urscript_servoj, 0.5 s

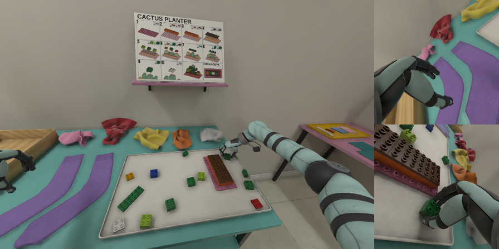R joints 71 64 -57 50 143 -81 -48, 632 -389 23, 0 -1 -100, 46 89 -1, 33, tips 13 16 105, 18 62 105, 3 61 105. L joints 138 98 -122 119 -120 64 -141, 522 336 186, 0 0 -100, -100 -8 0, 53, tips 13 -6 104, 18 -72 106, 3 -72 105. Torso joints 165. Base. Head -15 18. Camera 209 -24 503, 83 -24 -51, -25 -97 6
servoj([1.2475, 1.1234, -0.9882, 0.8679, 2.4915, -1.4137, -0.8457]) # right
rq_move(150) # right
set_thumb([0.013, 0.016, 0.105]) # right
set_index([0.018, 0.062, 0.105]) # right
set_middle([0.003, 0.061, 0.105]) # right
servoj([2.4016, 1.7159, -2.1296, 2.0828, -2.0894, 1.1175, -2.4548]) # left
rq_move(88) # left
set_thumb([0.013, -0.006, 0.104]) # left
set_index([0.018, -0.072, 0.106]) # left
set_middle([0.003, -0.072, 0.105]) # left
set_torso([0.165])
set_base([0.000, 0.000, 0.0000])
set_head([-0.2567, 0.3099])

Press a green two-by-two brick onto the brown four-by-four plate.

servoj([1.2526, 1.1245, -0.9883, 0.8666, 2.4927, -1.4191, -0.8414]) # right
rq_move(216) # right
set_thumb([0.014, 0.035, 0.100]) # right
set_index([0.018, 0.047, 0.102]) # right
set_middle([0.003, 0.053, 0.103]) # right
rq_move(87) # left
set_thumb([0.013, -0.007, 0.105]) # left
set_base([0.000, 0.000, 0.0001])
set_head([-0.2567, 0.3111])
